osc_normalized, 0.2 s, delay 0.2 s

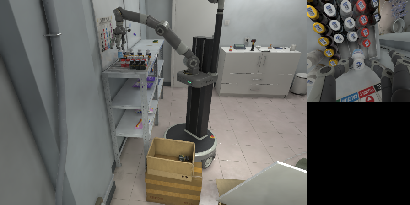R 549 -397 1268, 16 17 -97, 83 51 23, 28, tips 0 -27 176, 30 95 176, 0 24 178, -30 95 177. Base. Camera 1325 1140 1577, -53 -72 -46, -80 60 -3

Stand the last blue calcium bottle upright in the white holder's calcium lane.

[0.003, 0.002, -0.119, 0.000, 0.000, 0.000, 0.82, 0.000, 0.000, 0.000, 0.000, 0.000, 0.000, 0.000, 0.000, 0.000, 0.000, 0.000, 0.000, 0.000, 0.000, 0.000]
